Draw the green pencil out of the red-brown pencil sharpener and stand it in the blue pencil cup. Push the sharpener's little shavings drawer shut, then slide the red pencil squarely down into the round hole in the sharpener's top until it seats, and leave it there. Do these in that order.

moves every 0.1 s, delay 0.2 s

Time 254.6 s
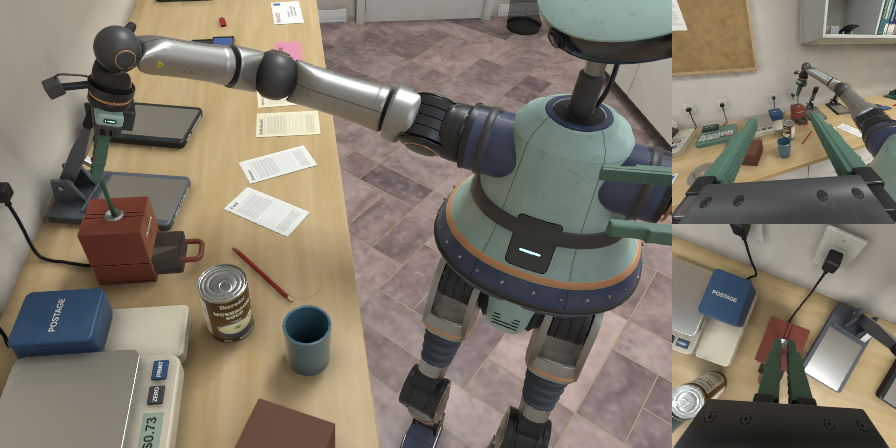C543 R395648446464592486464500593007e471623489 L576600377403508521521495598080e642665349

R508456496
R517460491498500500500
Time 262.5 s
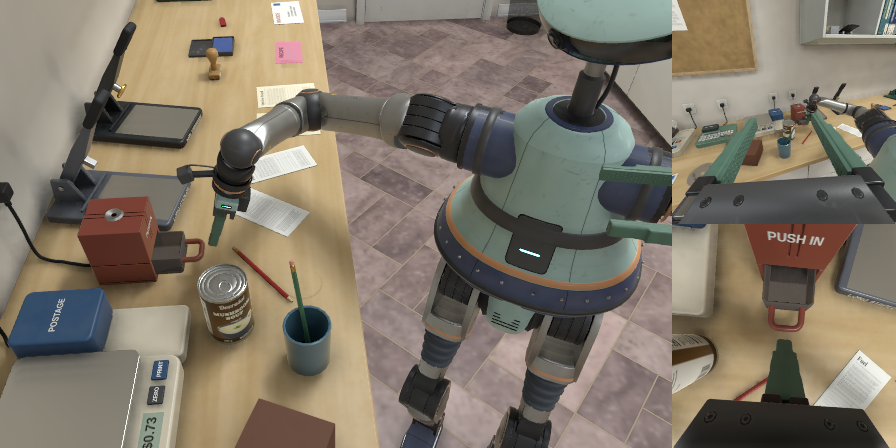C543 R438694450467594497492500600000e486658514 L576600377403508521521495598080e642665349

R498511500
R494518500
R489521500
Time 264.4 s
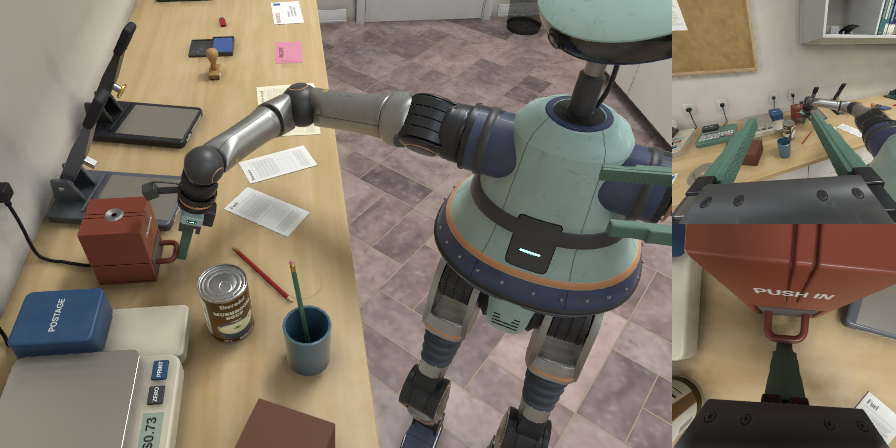C543 R422702449467594497492500600000e481652509 L576600377403508521521495598080e642665349

R497499500
R500500500
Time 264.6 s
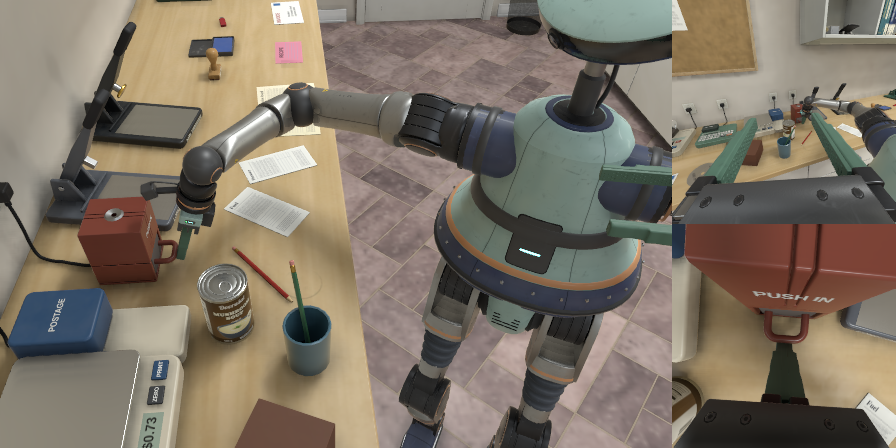C543 R421702449467594497492500600000e480652509 L576600377403508521521495598080e642665349

hold
hold
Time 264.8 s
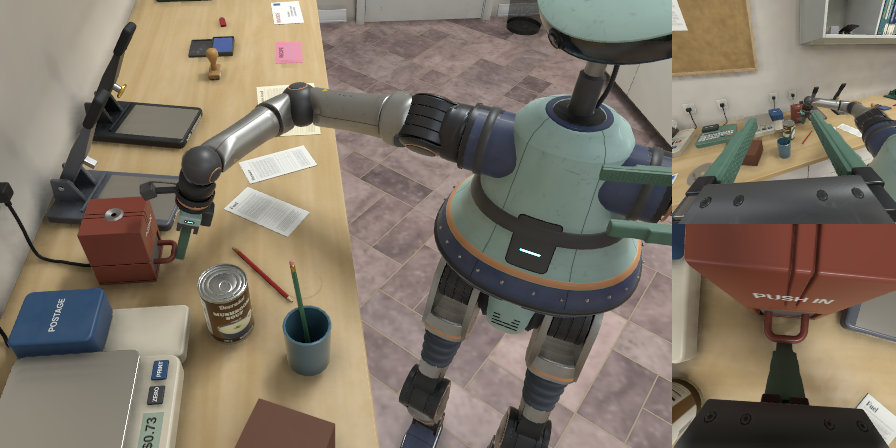C543 R421702449467594497492500600000e480652509 L576600377403508521521495598080e642665349

hold
hold
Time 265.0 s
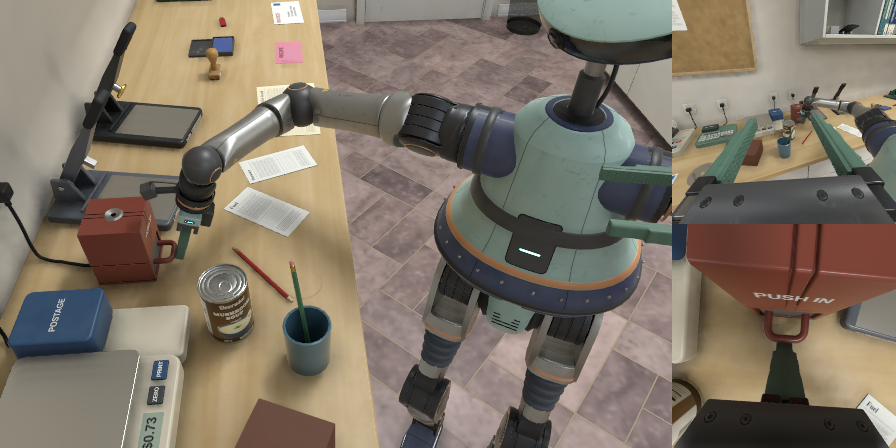C543 R421702449467594497492500600000e480652509 L576600377403508521521495598080e642665349

hold
R503495500
R508489500500501499522
R517483499499504496500
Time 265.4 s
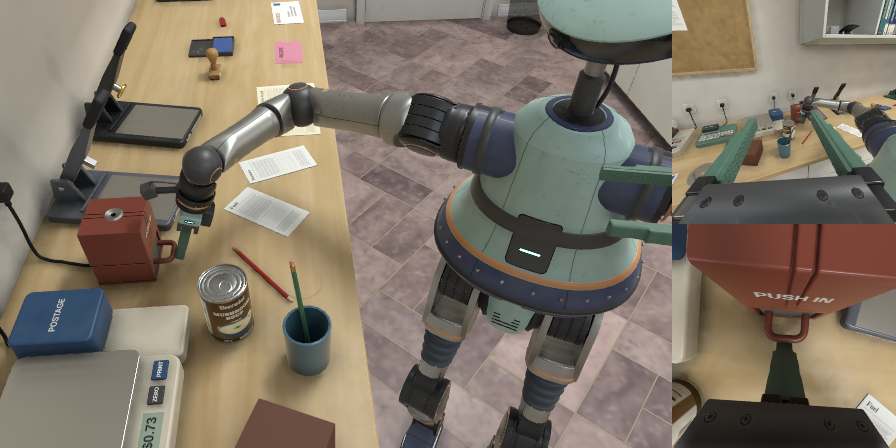C543 R421702449467594497492500600000e480652509 L576600377403508521521495598080e642665349

R525480499497507493500
R529485497496512488500
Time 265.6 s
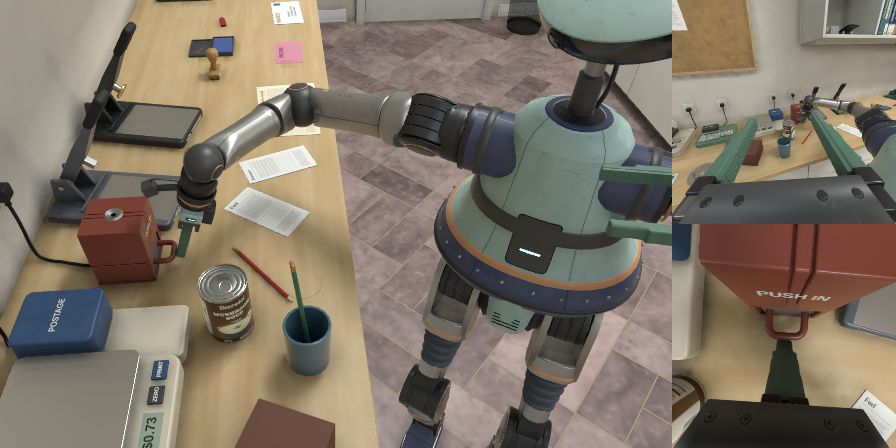C543 R422700449467594497492500600000e481652509 L576600377403508521521495598080e642665349

R530492495494516484500
R530495493494517483500
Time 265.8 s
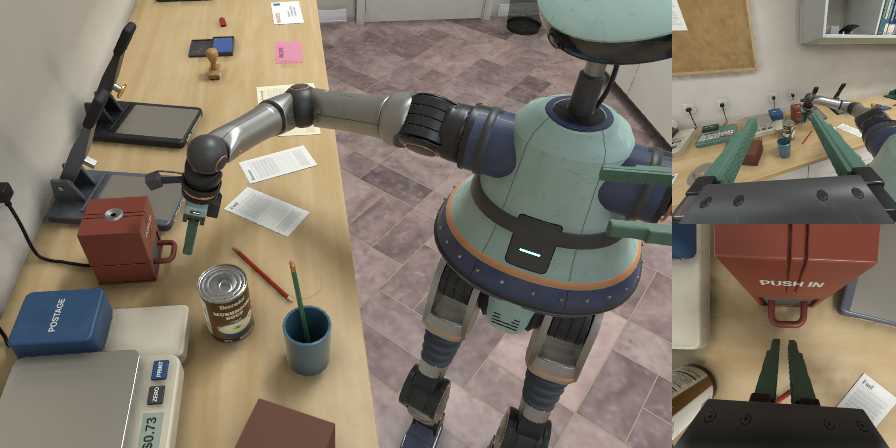C543 R429695448474596496500504600021e481653509 L576600377403508521521495598080e642665349

R530496493494517483500
R530496493494517483500
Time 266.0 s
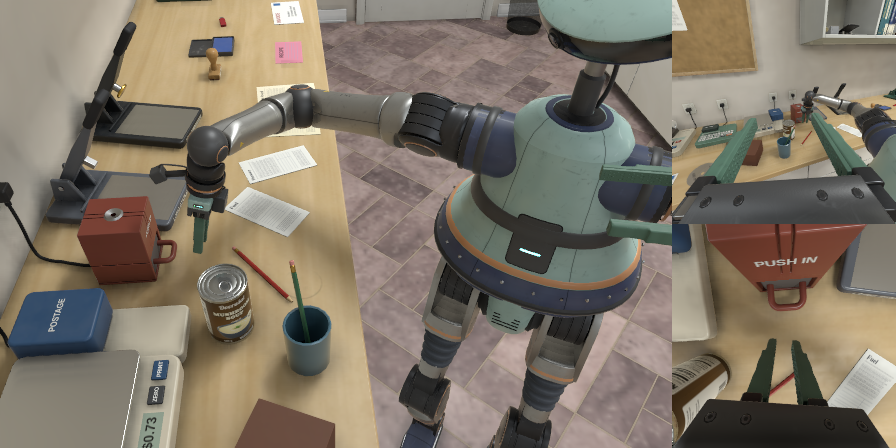C543 R434693447482598495509507599022e480653509 L576600377403508521521495598080e642665349

R530496493493518482500
R529497493493518483500
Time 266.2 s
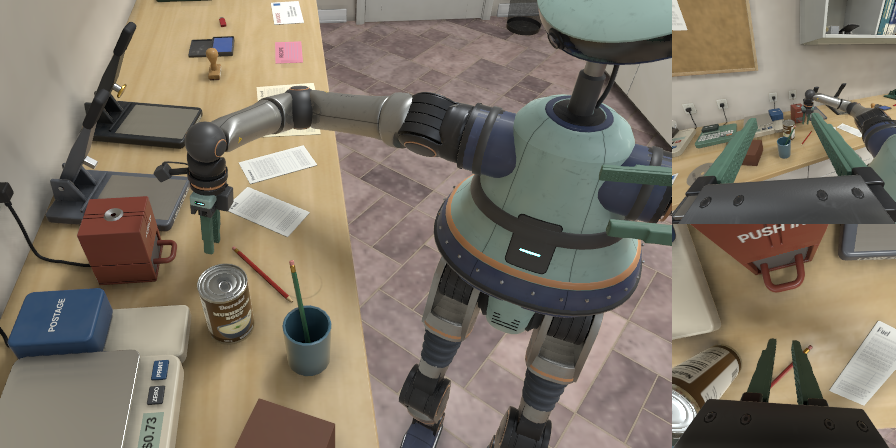C543 R441692446494599492523509597022e480653508 L576600377403508521521495598080e642665349

R529499493493518483500e506508505
R527503492493517483500e507505508
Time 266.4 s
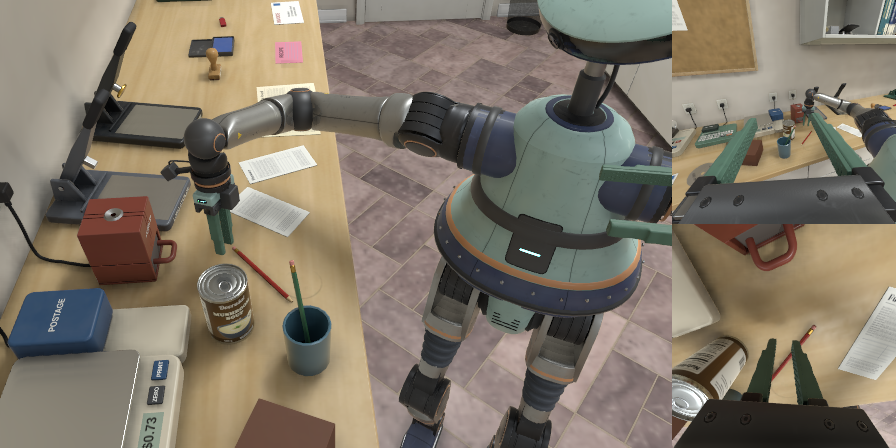C543 R447691444506599487537510593022e481655508 L576600377403508521521495598080e642665349

R525508492494517483500e509507509
R520514494494515484500e511512509
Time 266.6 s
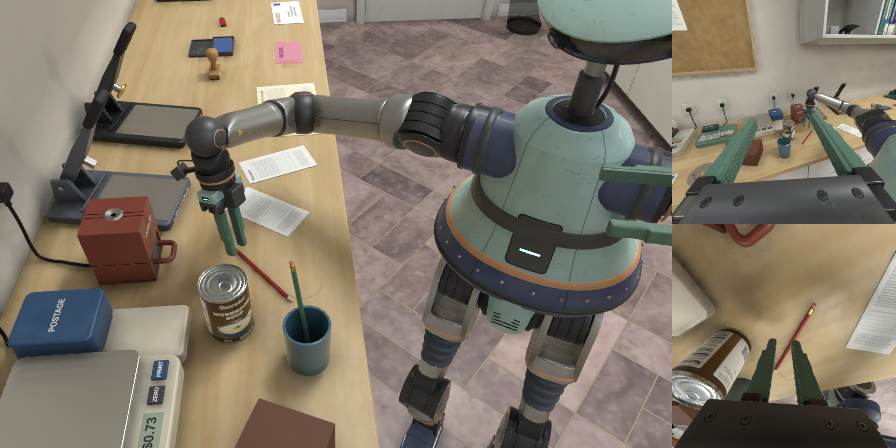C543 R453691443516597481550509586022e482657509 L576600377403508521521495598080e642665349

R515519495494514486500
R508518498496510491500
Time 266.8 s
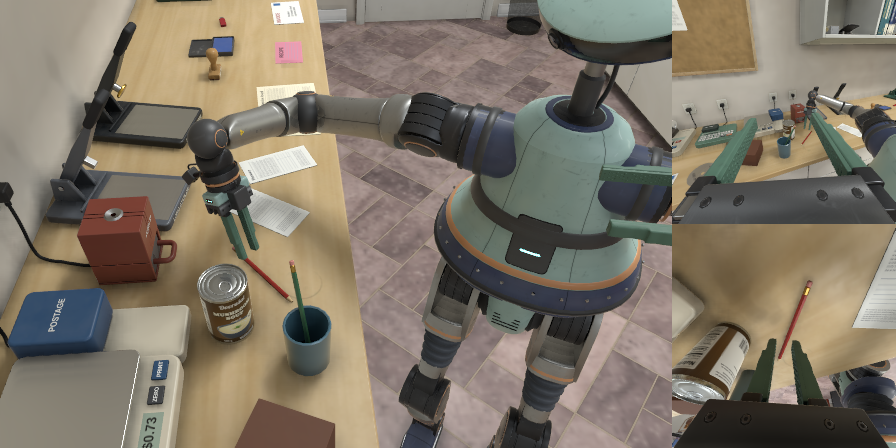C543 R460693440527592472564505577022e485660512 L576600377403508521521495598080e642665349

R504514499498505495500
R501508500
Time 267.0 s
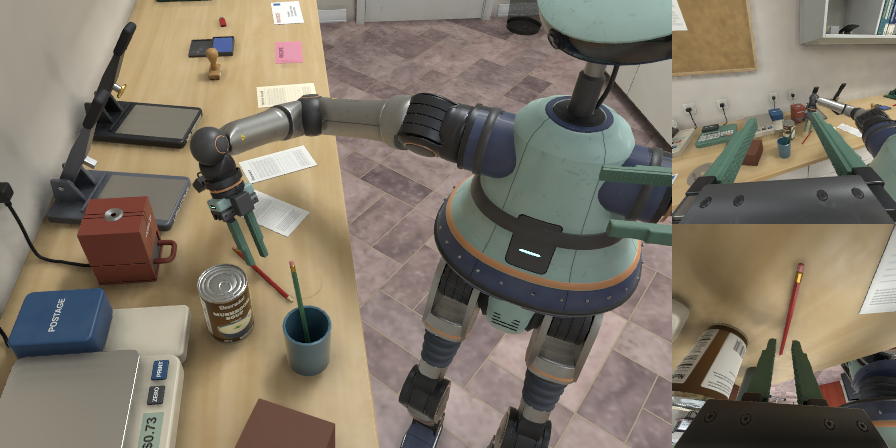C543 R463698440533588465571501570022e488663514 L576600377403508521521495598080e642665349

hold
hold
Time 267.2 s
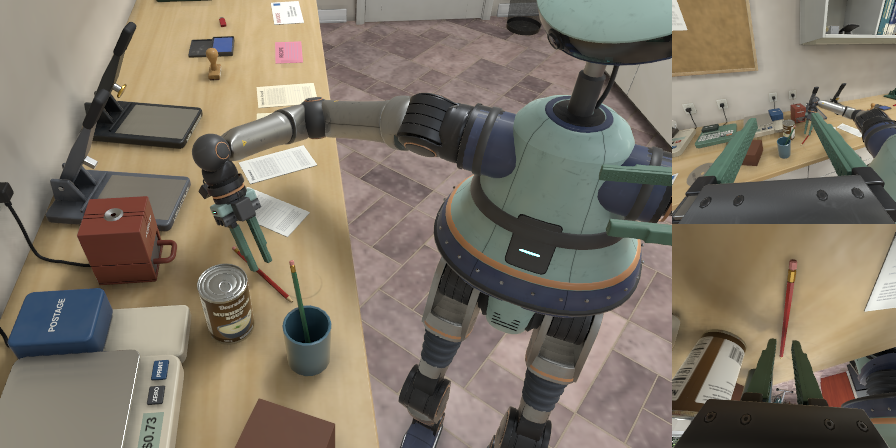C543 R463700440534587464573500568022e488663514 L576600377403508521521495598080e642665349

hold
R500501499
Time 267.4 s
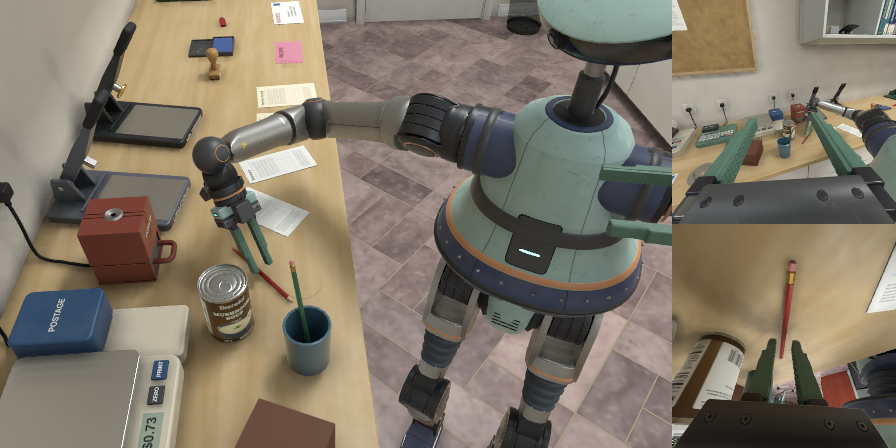C543 R463700440534586463573500568022e488664514 L576600377403508521521495598080e642665349

R500503499
R500504500
R500504500
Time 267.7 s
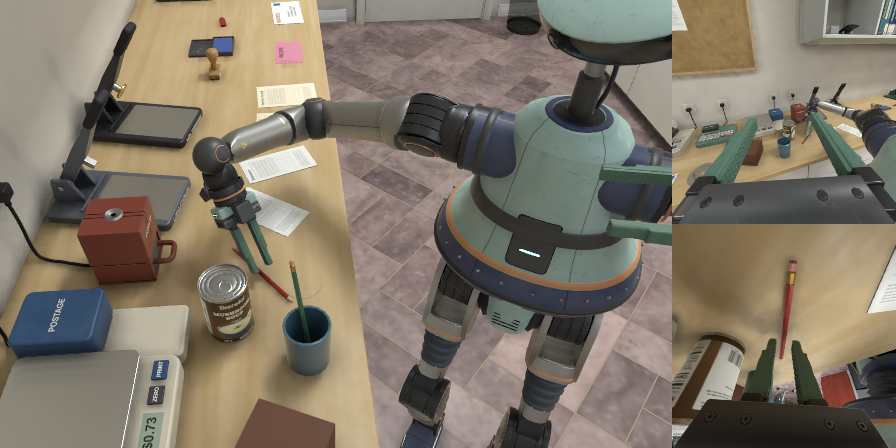C543 R463701439534587463573500568022e488664514 L576600377403508521521495598080e642665349

R500505500
R500505500
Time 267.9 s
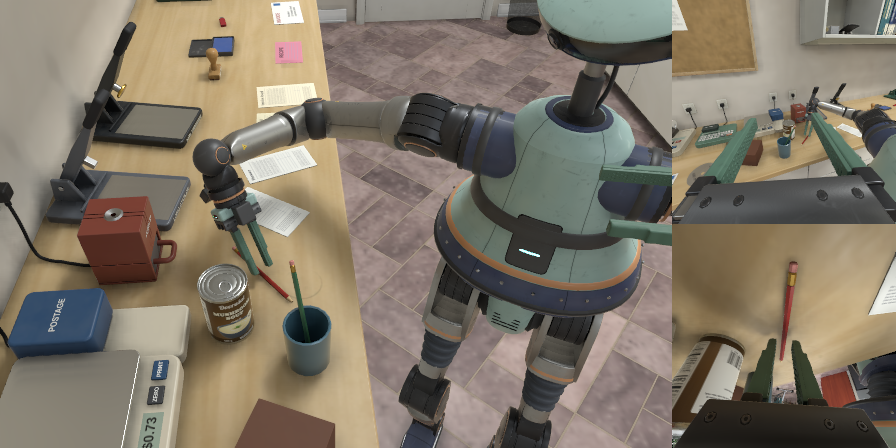C543 R463702439534587463573500568022e488664514 L576600377403508521521495598080e642665349

R500505499
R500505499
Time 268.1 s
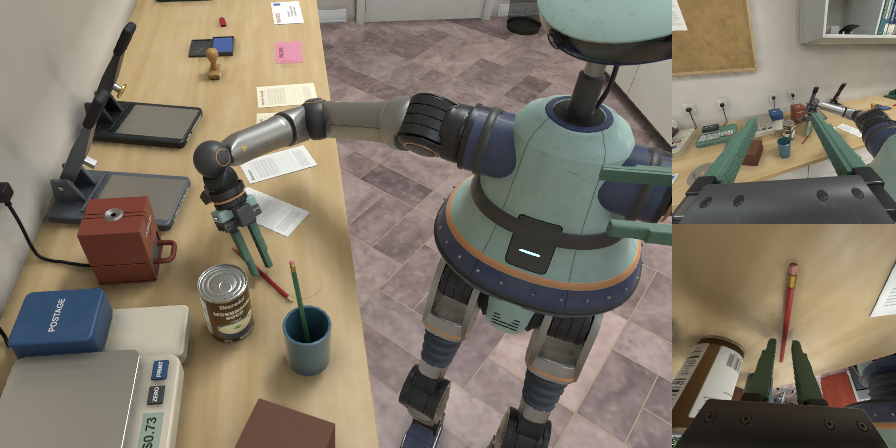C543 R463703439534587464573500568022e488664514 L576600377403508521521495598080e642665349

R499505500
R500505500
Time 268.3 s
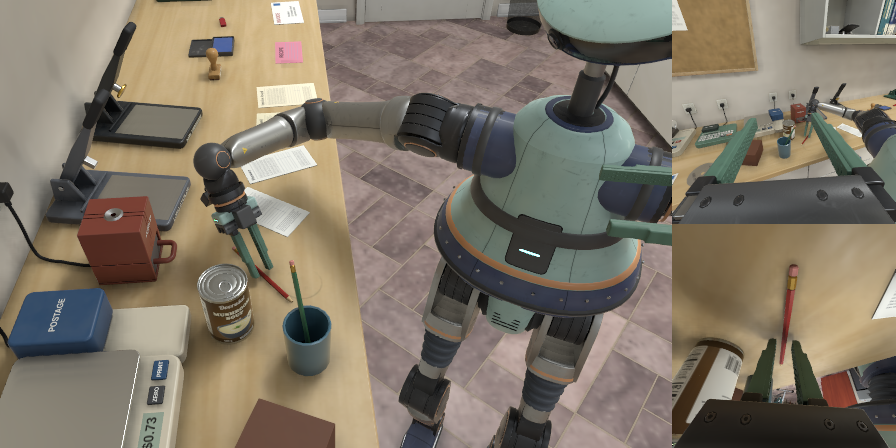C543 R463704439534587464573500568022e488664514 L576600377403508521521495598080e642665349

R500505500
R500505500
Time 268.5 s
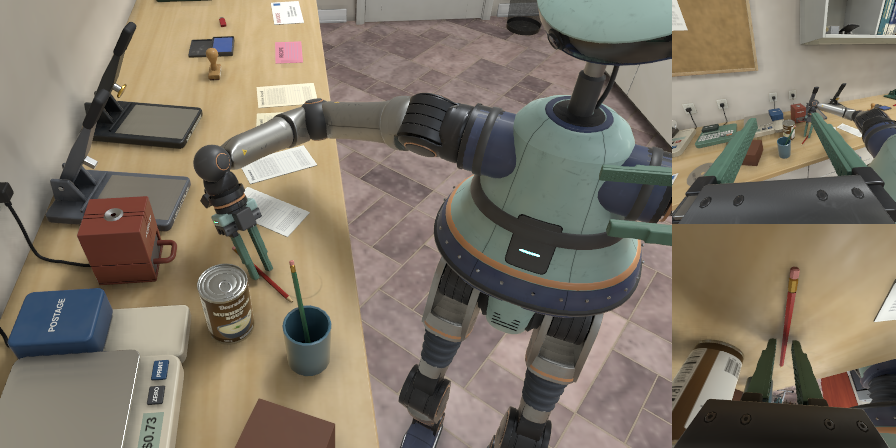C543 R463705439534587463573500568022e489664514 L576600377403508521521495598080e642665349

R500500500
hold
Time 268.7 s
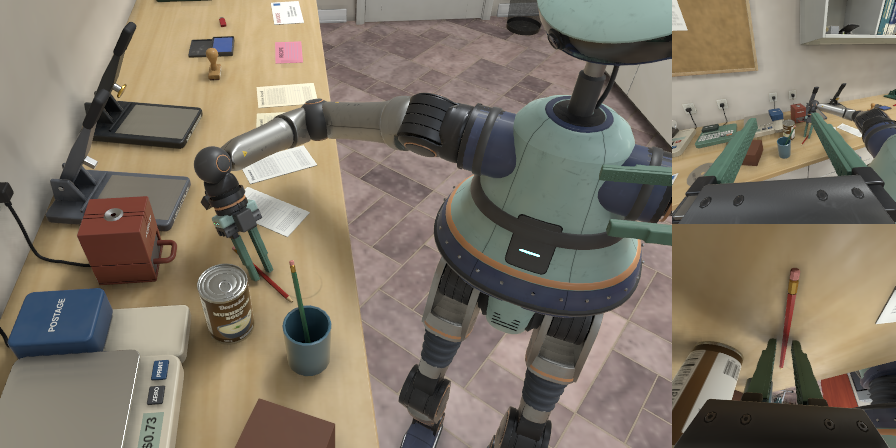C543 R463706439534587463573500569022e489664514 L576600377403508521521495598080e642665349

hold
hold
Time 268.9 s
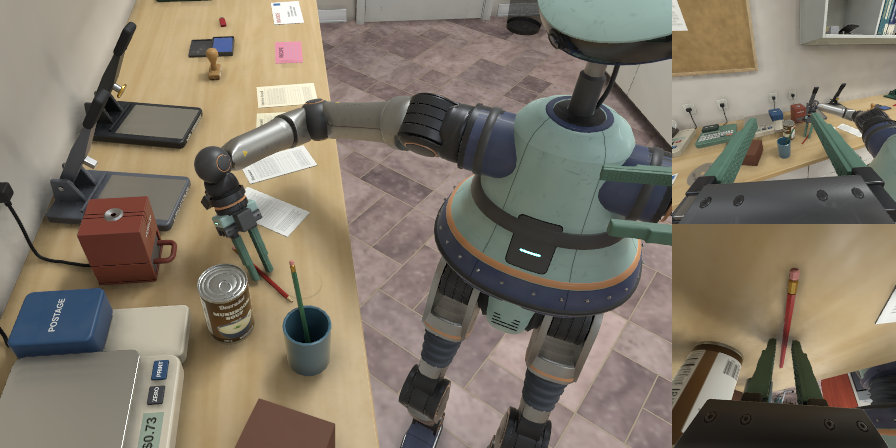C543 R463706439534587463573500568022e489664514 L576600377403508521521495598080e642665349

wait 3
R500500500500500500478
hold
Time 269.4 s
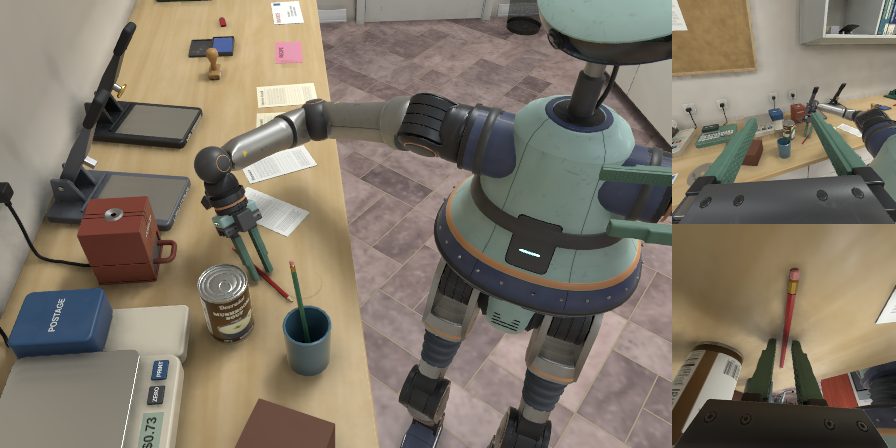C543 R463706439534587463573500568022e489664514 L576600377403508521521495598080e642665349

hold
hold
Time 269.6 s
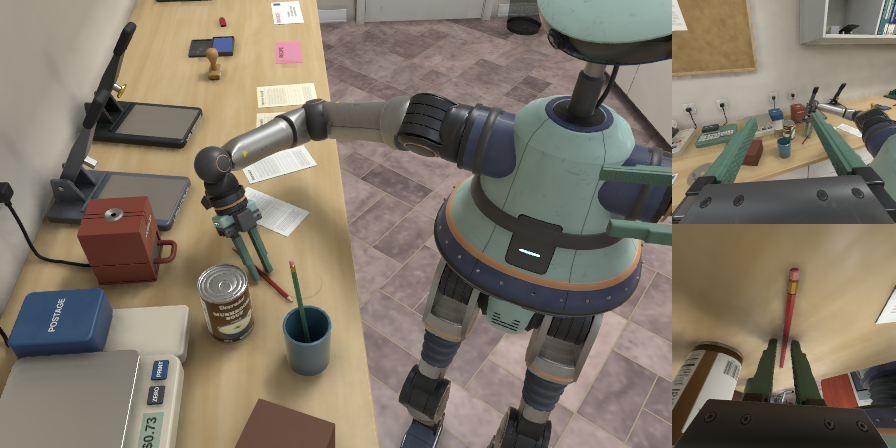C543 R463706439534587463573500568015e489664514 L576600377403508521521495598080e642665349

hold
hold
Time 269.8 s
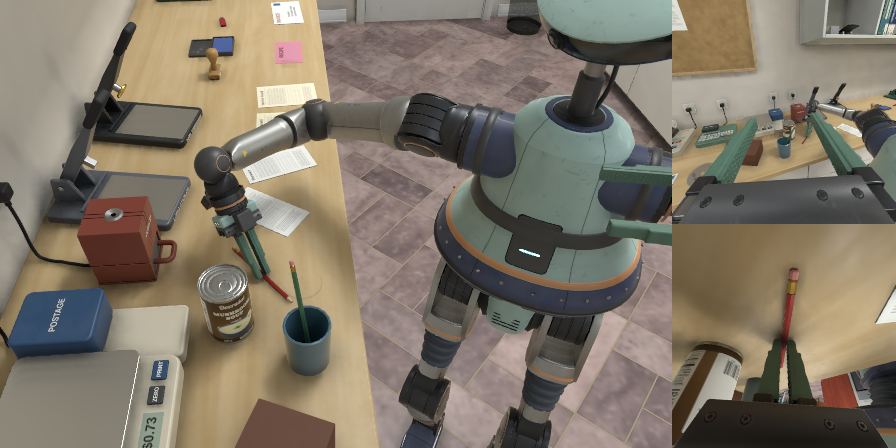C543 R463706439534587463573500568008e489664514 L576600377403508521521495598080e642665349

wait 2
R500494500
R498486500
R493474501502498503500
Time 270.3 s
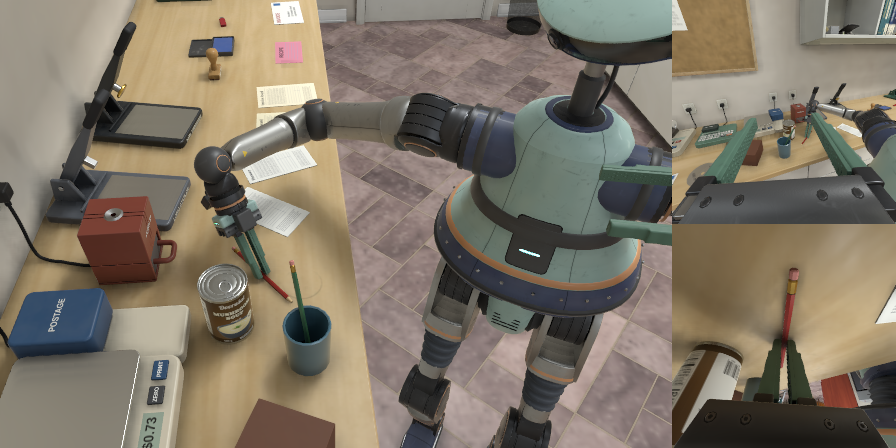C543 R463705439534587463573500568008e489664514 L576600377403508521521495598080e642665349

R485465502504497506500
R473463503508496511500
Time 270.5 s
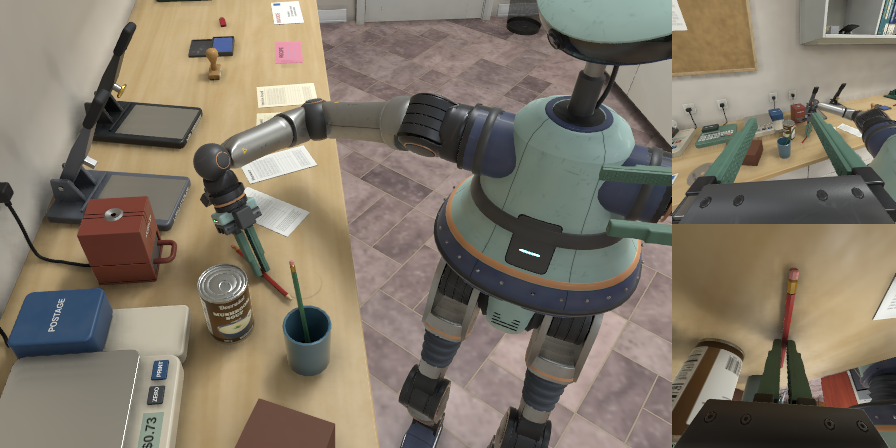C543 R462702439534587464573500569008e487663513 L576600377403508521521495598080e642665349

R463466504511494515500
R457466505512493517500
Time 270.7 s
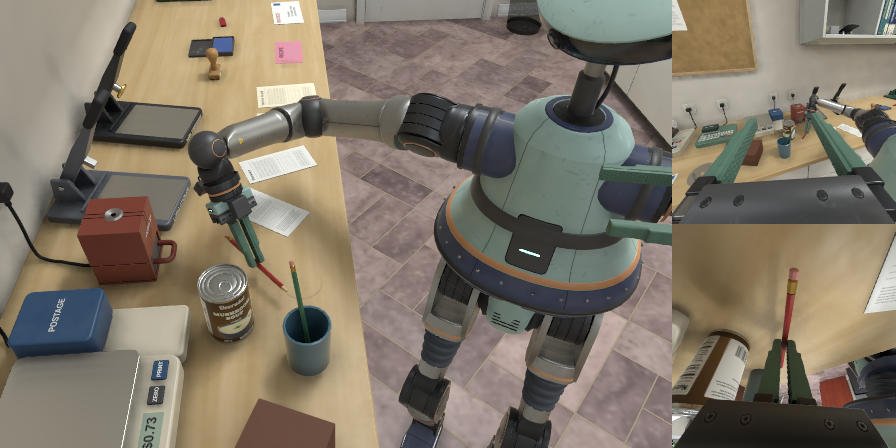C543 R458693440530590468571502570008e483657511 L576600377403508521521495598080e642665349

R456467505512493518500
R455467505512493519500
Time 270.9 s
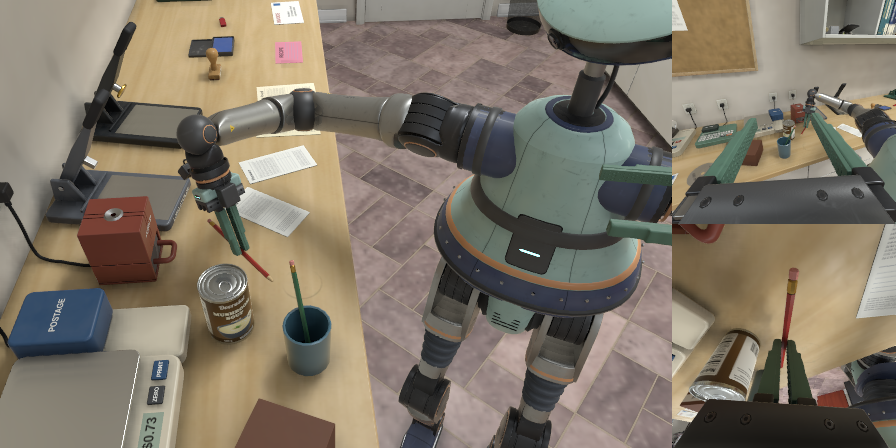C543 R452688441522594475568503573008e480653508 L576600377403508521521495598080e642665349

R455467505512493519500
R454466505512493519500
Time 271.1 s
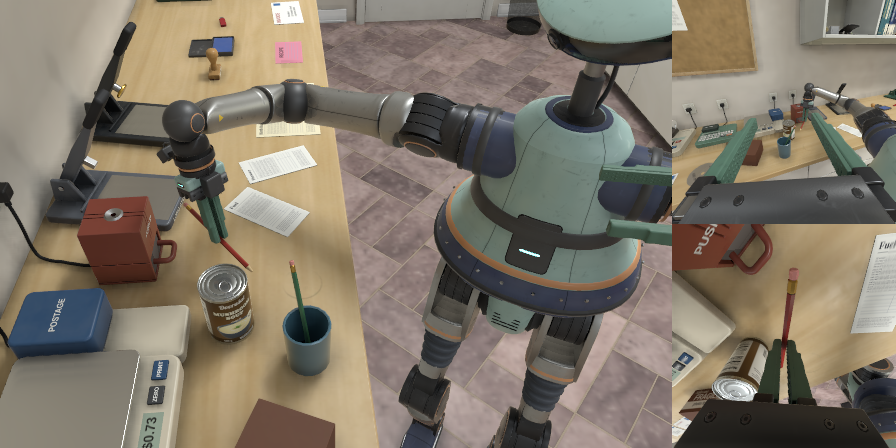C543 R442681442511598485563505577008e476646504 L576600377403508521521495598080e642665349

R455466505512493518500
R454465505512493519500
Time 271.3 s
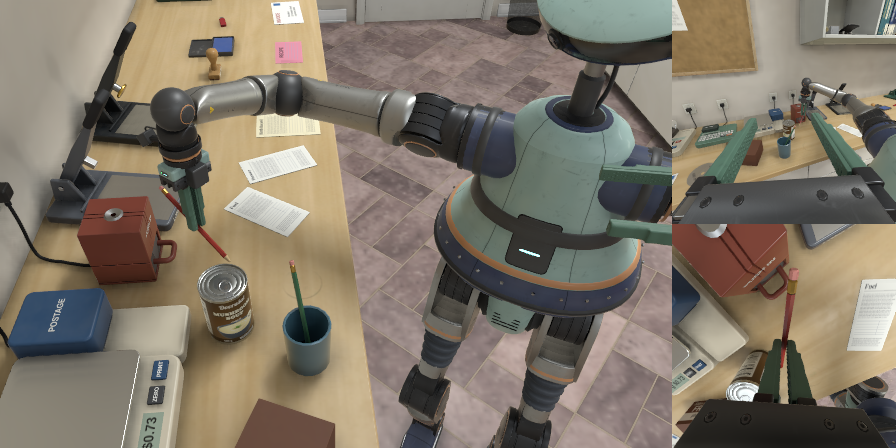C543 R433673443498600494559507581008e474639500 L576600377403508521521495598080e642665349

R454465505512493519500
R453465505512492519500
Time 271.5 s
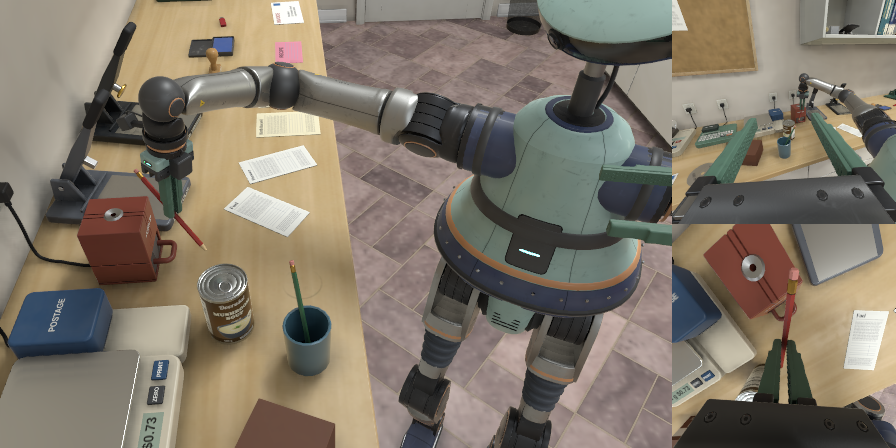C543 R423666444485599502553507584008e472632496 L576600377403508521521495598080e642665349

R452467505513492519500e499484484
R454474505512493519500
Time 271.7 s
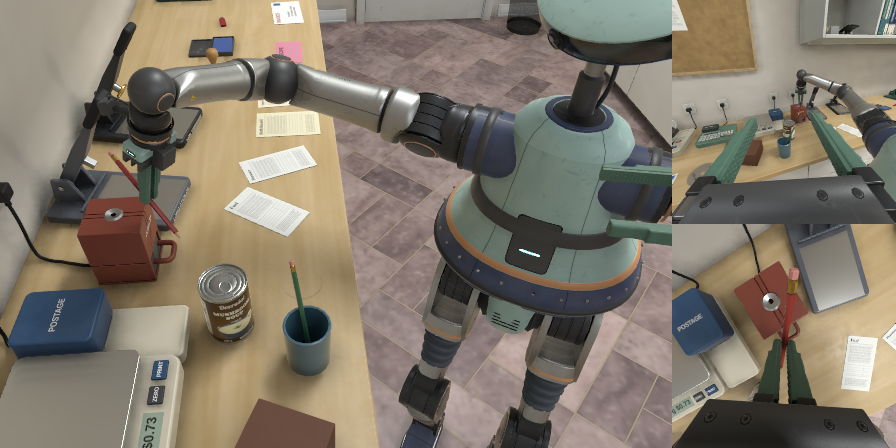C543 R413659445471595510548506587008e471627492 L576600377403508521521495598080e642665349

R458481505511493517500
R470493504508495512500
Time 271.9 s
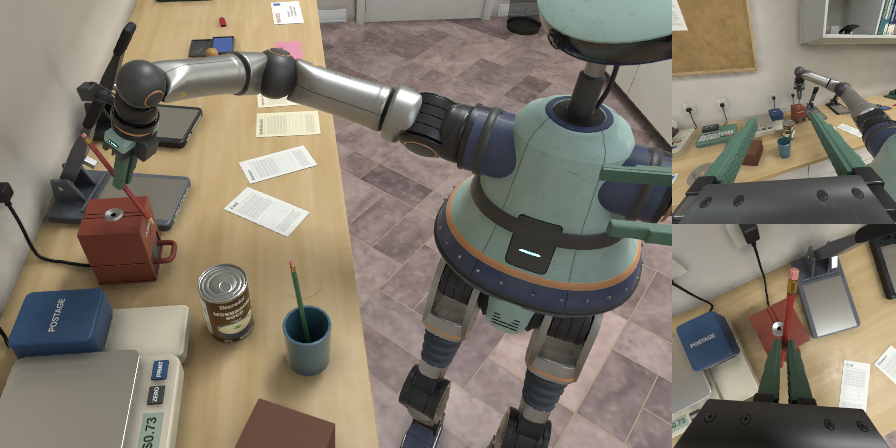C543 R403651447457589516542504591008e471622488 L576600377403508521521495598080e642665349

R483503503504497507500
R492505501
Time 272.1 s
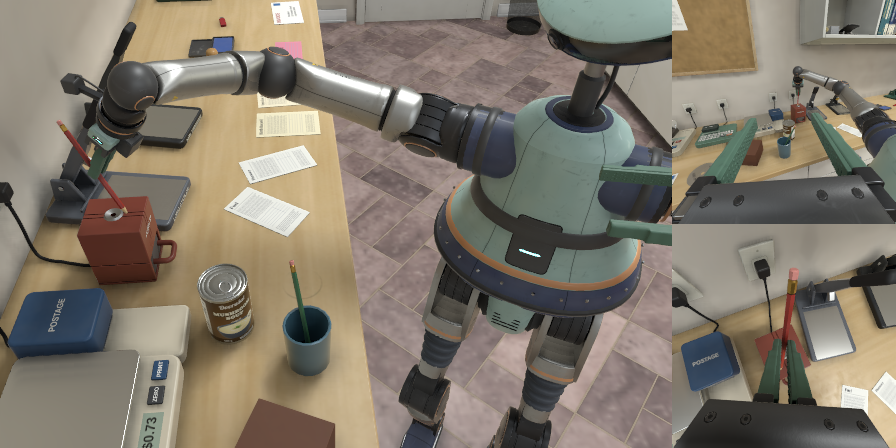C543 R394647448446581521537501593008e471621485 L576600377403508521521495598080e642665349

R498503501500500501500
hold
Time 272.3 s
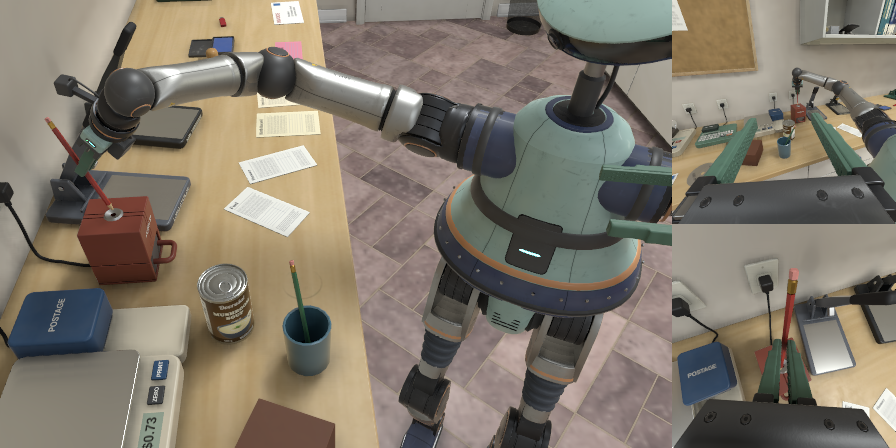C543 R390647448441577523535500594008e471621485 L576600377403508521521495598080e642665349

hold
R500500500
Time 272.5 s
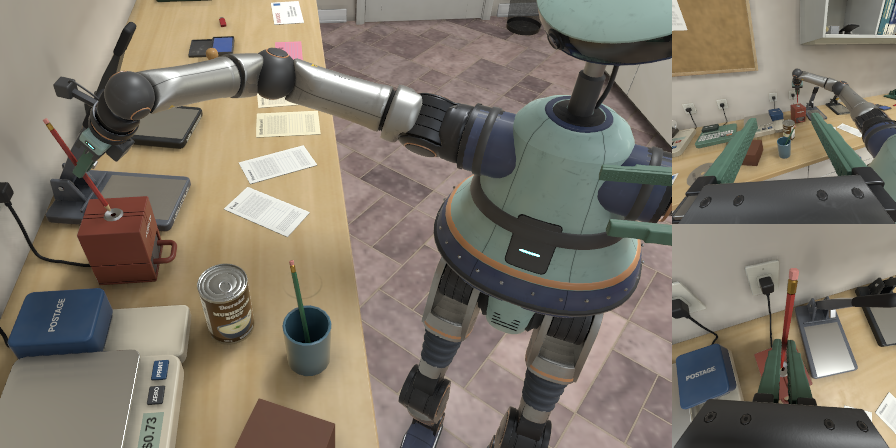C543 R389647448440577523535500594008e471621485 L576600377403508521521495598080e642665349

hold
hold
R500502501
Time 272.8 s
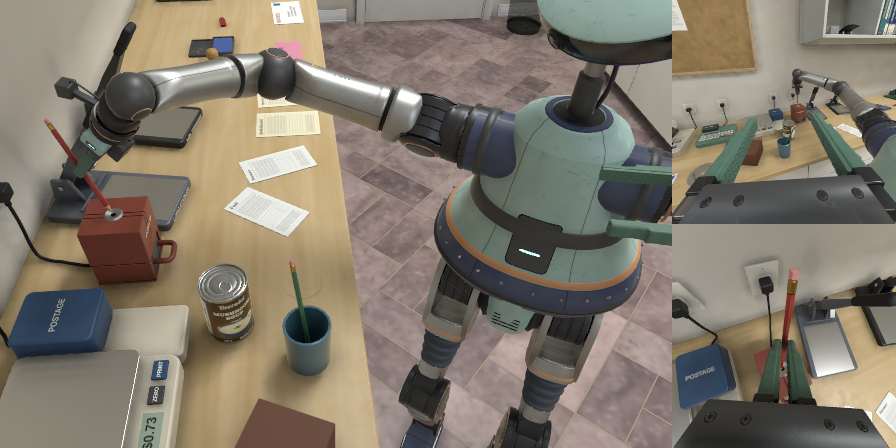C543 R389647449440577523535500594008e471621485 L576600377403508521521495598080e642665349

R500504502
R500506503
R501505502
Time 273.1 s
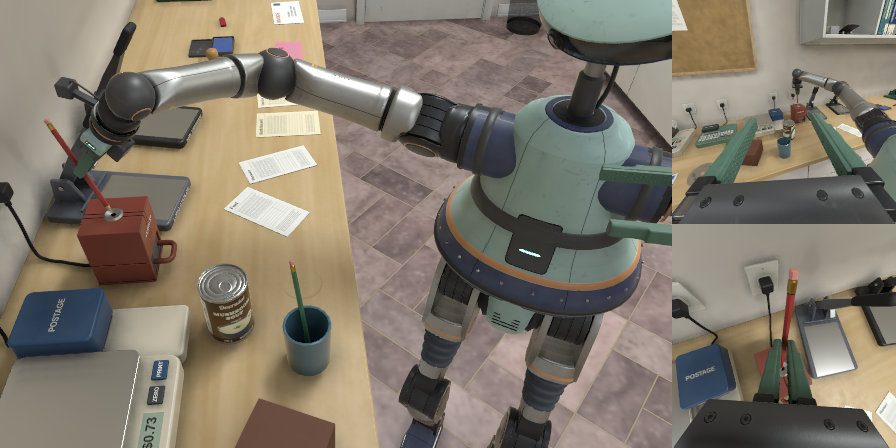C543 R389648449440577523535500594008e471622485 L576600377403508521521495598080e642665349

R501503501
hold
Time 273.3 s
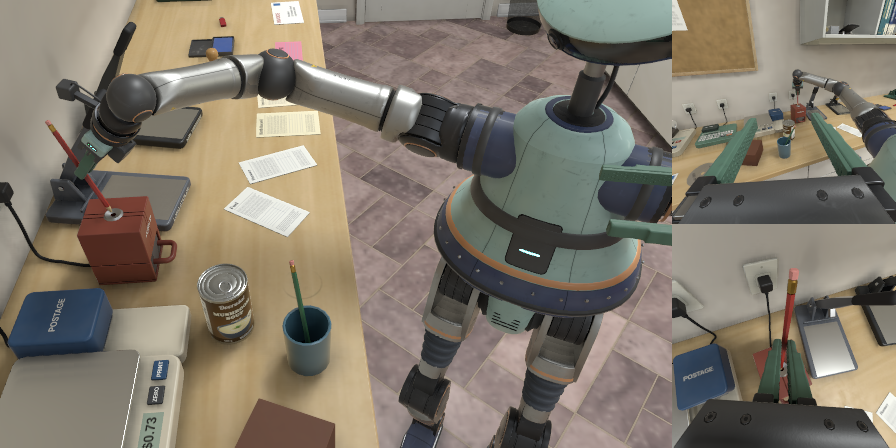C543 R389649449440577523535500594008e471623487 L576600377403508521521495598080e642665349

hold
hold
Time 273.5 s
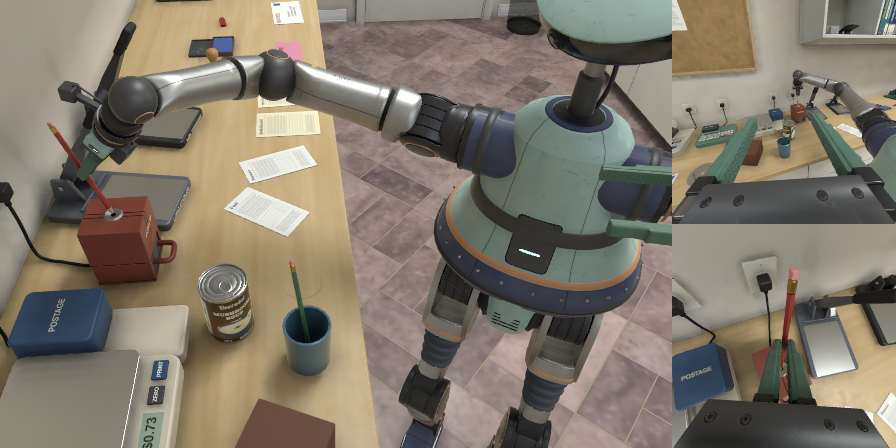C543 R389650449440577523535500594008e471623487 L576600377403508521521495598080e642665349

hold
R499500500
R499501501
R500502501
R500503500
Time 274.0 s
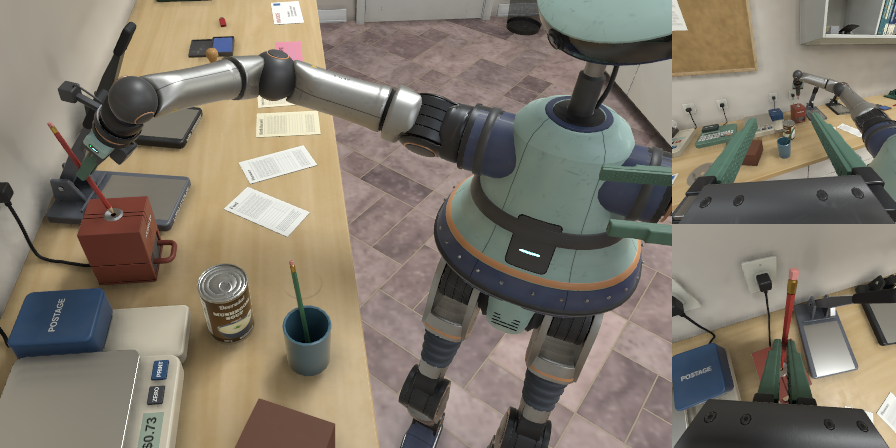C543 R389650450440577523535500594008e471623487 L576600377403508521521495598080e642665349

R499503500
R499503500
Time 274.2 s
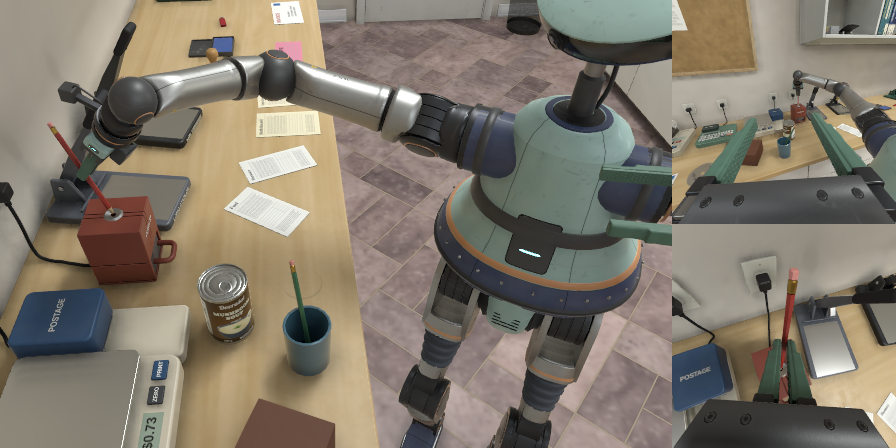C543 R389650450440577523535500594008e471623487 L576600377403508521521495598080e642665349

R500503500
R500503500
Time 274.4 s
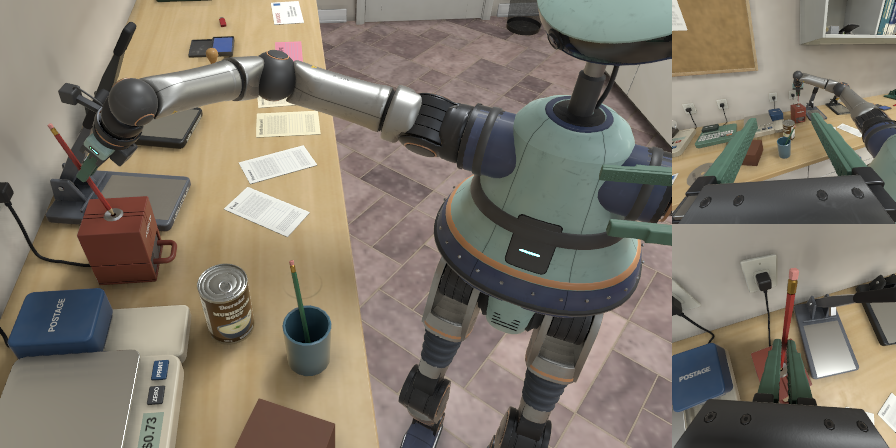C543 R389651450440577523535500594008e471623487 L576600377403508521521495598080e642665349

R499503500
R499502500
